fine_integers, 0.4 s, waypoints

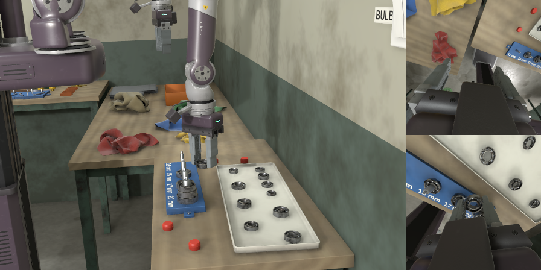R 361 -202 93, 1 0 -100, 58 -81 1, 39. L 361 249 333, 0 0 -100, 0 -100 0, 94. Base. Camera 82 -1241 473, 25 93 -28, 96 -27 -4
36096,-20188,9284,29849,9596,71,3892,36072,24939,33283,-31369,0,-46,9400,0,0,0

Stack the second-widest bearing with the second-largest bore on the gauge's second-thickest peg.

31658,-17491,9084,29910,9639,75,2721,36094,24987,33298,-31416,2,19,9400,31,37,1
